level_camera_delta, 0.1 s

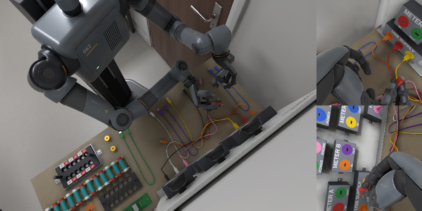R 194 779 273, 94 -9 -32, -22 55 -81, 1, tips 16 36 123, 24 54 125, 6 54 124, -14 43 56. L 206 756 336, -32 74 -60, -84 -51 -17, 15, tips 17 -25 107, 26 -68 109, 6 -44 75, -13 -40 67. Base. Camera 911, -7 94 33, 100 8 0

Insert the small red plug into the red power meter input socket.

R519502468535495495499t508537480i498476487m500483490r500500500 L496510533489525472499t500501500i500500500m500500500r500500500 B500500500
